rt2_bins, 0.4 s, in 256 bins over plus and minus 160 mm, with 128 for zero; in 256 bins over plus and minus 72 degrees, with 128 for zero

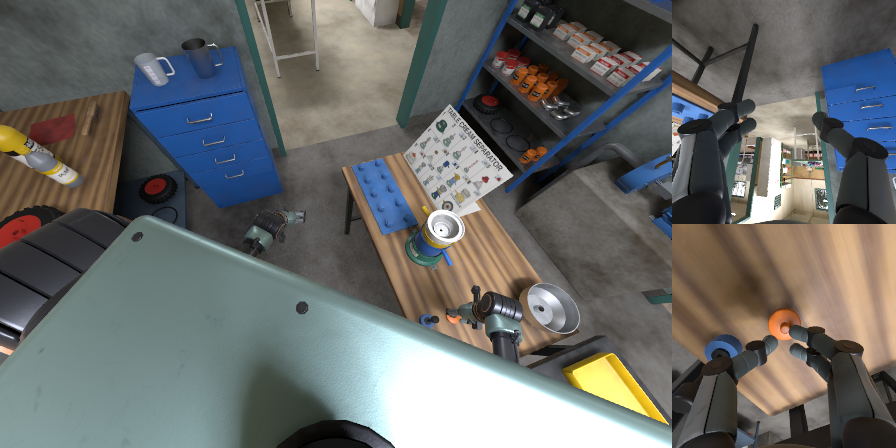R 331 -351 58, 1 -3 -100, 17 -99 3, 12, tips 0 -15 144, 12 14 145, -12 14 145. L 448 346 136, 58 15 -80, -26 97 0, 63, tips 0 41 146, 12 -39 147, -12 -39 147. Base. Camera 111 23 904, 42 17 -89, 37 -93 0

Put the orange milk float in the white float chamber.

0 128 128 126 128 129 128 224 128 121 131 128 133 131 128 133 131 128 128 128 128 128 128 127 128 128 128 128 128 128 128 128 128 128 128 128
